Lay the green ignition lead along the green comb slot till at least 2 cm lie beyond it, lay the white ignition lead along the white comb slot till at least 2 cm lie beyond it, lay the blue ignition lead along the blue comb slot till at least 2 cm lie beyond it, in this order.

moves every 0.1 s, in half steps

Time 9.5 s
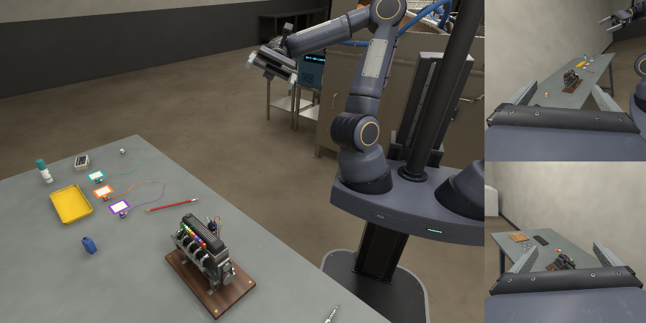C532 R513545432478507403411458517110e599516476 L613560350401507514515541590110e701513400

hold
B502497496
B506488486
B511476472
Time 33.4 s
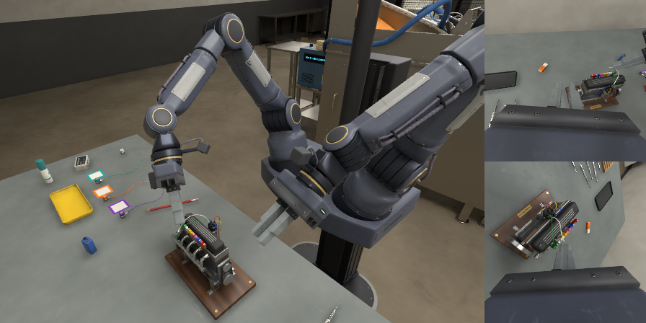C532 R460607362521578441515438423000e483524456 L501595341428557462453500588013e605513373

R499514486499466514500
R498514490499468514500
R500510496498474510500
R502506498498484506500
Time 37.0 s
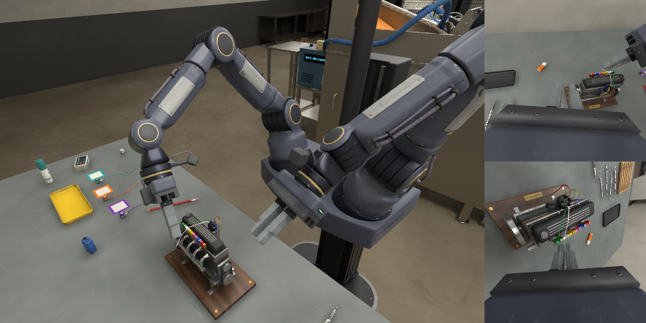C532 R457612359528580447541440431004e477531450 L500596343428557461452500588008e604513373

R485468517498506498500 L484532549500494500500
R481456525494514492500 L479544565500490500500
R480452535493522486500 L477550575498488502500
R480456539491528484500 L478550583498490502500
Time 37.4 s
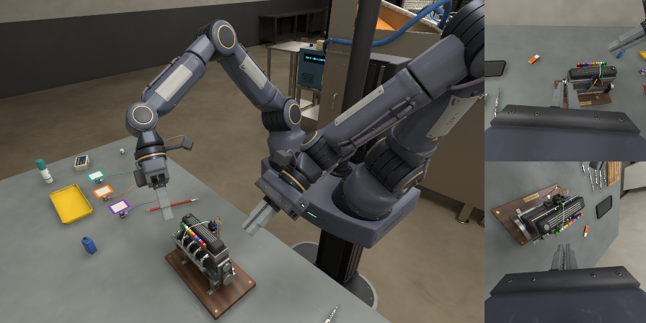C532 R453603365527576440528435430004e478527457 L495606357430556456446500584006e589515365

R482466543489528481500 L480550581498490502500
R484472545487530479500 L475554567500488502500e362530500
R486478547487530479500 L466556549500486500500e366538508
R492484544489526481500 L465550522500486498500
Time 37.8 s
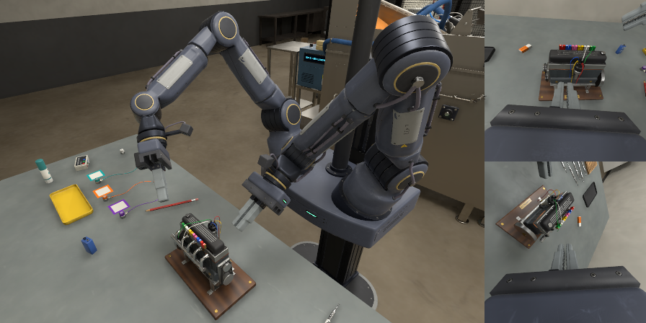C532 R449598374523566429503426432004e480524469 L489618370434556449439500579006e561521364

R494488538491522484500 L468542501502488498500
R497492526494516490500 L476528489
R499496516496510494500 L483516487500496500500
L490506492
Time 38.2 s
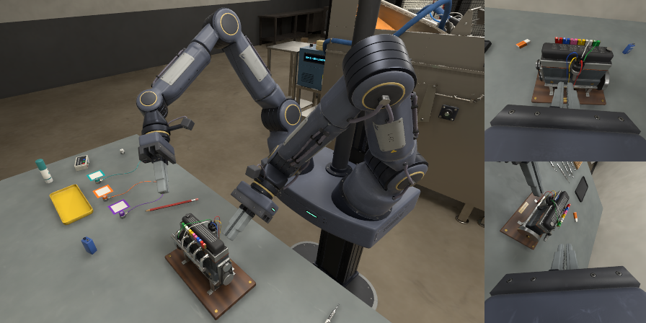C532 R448597379520562424491424436004e482522475 L484623368437557447435500576006e550527363

L494502496
R502498500500500500500 L498500498
hold
hold
L502498500
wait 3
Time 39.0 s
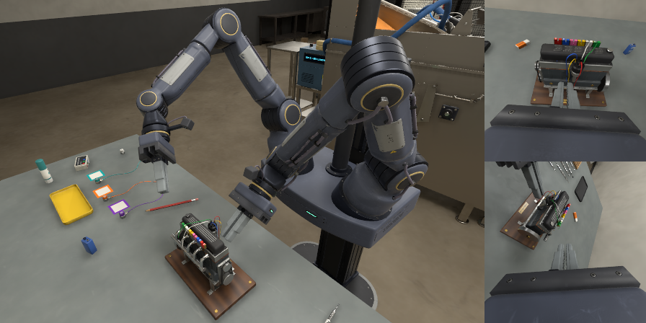C532 R448597379520562424490424436004e481522476 L483624367437557447435500576006e550527363

hold
hold
R504498500
hold
hold
hold
L502498498
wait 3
